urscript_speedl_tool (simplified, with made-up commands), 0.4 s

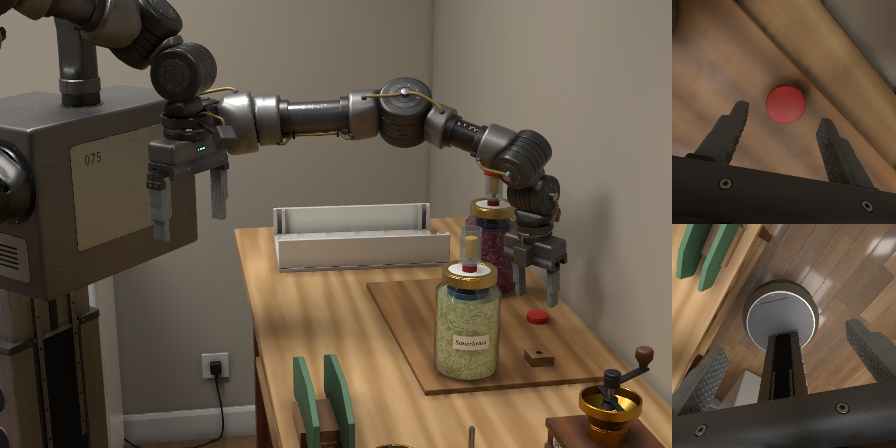R -203 417 1336, 0 100 0, -55 0 -84, 110. L 376 697 1764, 10 99 9, 66 0 -75, 64. Base. Camera 764, 0 30 95, 100 0 0

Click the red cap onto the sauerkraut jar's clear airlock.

right: speedl(in_tool([0.000, 0.000, 0.000, 0.00, 0.00, 0.00]), a=5)
right: rq_move(0)
left: speedl(in_tool([-0.002, 0.003, 0.023, 0.00, 0.00, 0.00]), a=5)
left: rq_move(106)
set_base([0.000, 0.000, 0.000])
